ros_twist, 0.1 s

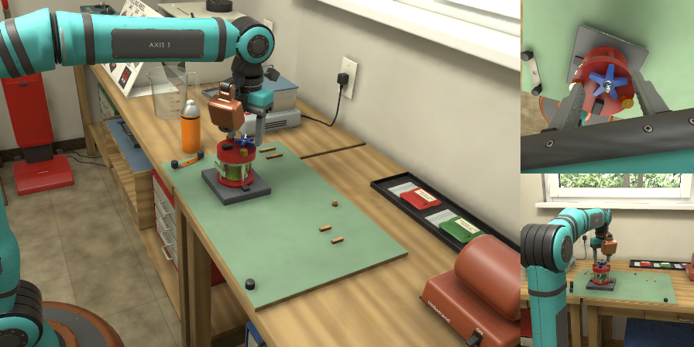R 589 -223 143, 0 0 -100, 26 -97 -1, 61. Camera -95 -883 621, 64 57 -52, 69 -72 6

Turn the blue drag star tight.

twist: {linear: {x: -0.005, y: -0.001, z: -0.002}, angular: {x: -0.01, y: -0.05, z: 2.07}}
gripper: {position: 0.061}
